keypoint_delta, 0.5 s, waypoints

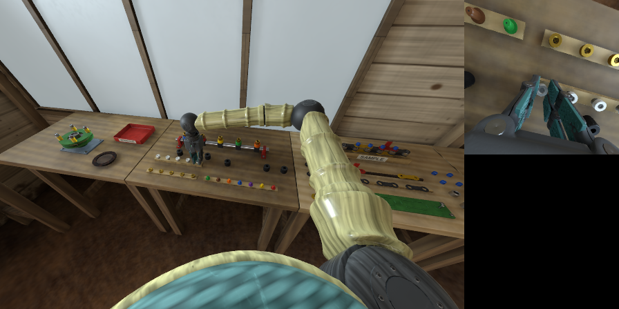R -188 622 624, 0 100 0, -98 0 19, 19. Head -22 43. Camera 671, 0 69 73, 100 0 0

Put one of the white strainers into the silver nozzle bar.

R522441506495501500504501498
